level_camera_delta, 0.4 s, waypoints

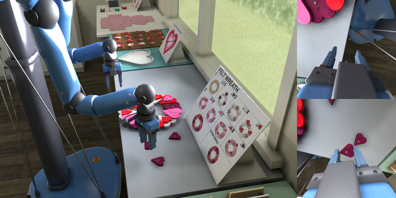R -33 727 837, 0 100 -1, 63 -1 -78, 45. L -218 728 1323, 0 100 0, -98 0 -18, 61. Base. Camera 795, -2 53 85, 100 4 0

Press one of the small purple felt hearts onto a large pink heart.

R464502602500578500499 L500500500500500500500
